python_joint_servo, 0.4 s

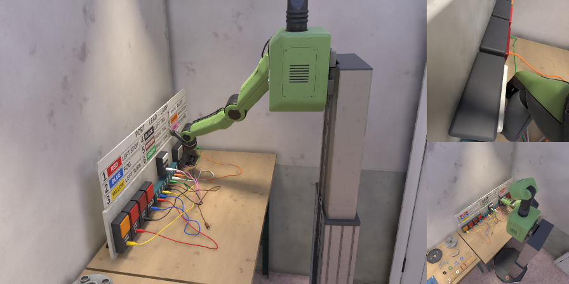R joints 30 22 32 -55 108, 524 -440 38, 35 24 -91, -33 -87 -36, 0, tips 14 36 105, 19 55 107, 6 45 62, -10 44 56. Torso joints 929. Base. Camera 146 1217 877, 13 -91 -39, -99 -12 -4
arm.servo_j([0.521, 0.375, 0.551, -0.960, 1.879])
arm.gripper.move(0.000)
arm.move_thumb(0.014, 0.036, 0.105)
arm.move_index(0.019, 0.055, 0.107)
arm.move_middle(0.006, 0.045, 0.062)
arm.move_ring(-0.010, 0.044, 0.056)
torso.move(0.929)
base.move(0.000, 0.000, 0.000)

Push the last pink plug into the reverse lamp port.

arm.servo_j([0.557, 0.372, 0.510, -0.937, 1.877])
arm.move_thumb(0.022, 0.057, 0.092)
arm.move_index(0.023, 0.035, 0.094)
arm.move_ring(-0.010, 0.043, 0.056)
